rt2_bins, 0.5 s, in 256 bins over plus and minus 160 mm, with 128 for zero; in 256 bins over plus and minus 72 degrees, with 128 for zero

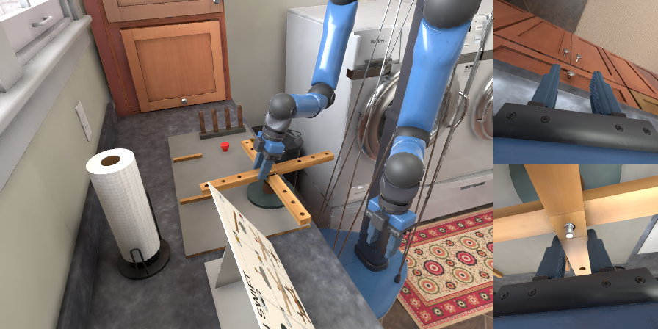R 500 75 110, 34 2 -94, -6 100 0, 33. L 301 421 69, 4 4 -100, -22 98 3, 45. Base. Camera 753 826 683, -22 -79 -56, -95 30 -4

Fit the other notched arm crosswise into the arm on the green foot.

0 126 126 117 128 128 128 252 128 128 128 128 128 128 133 128 128 128
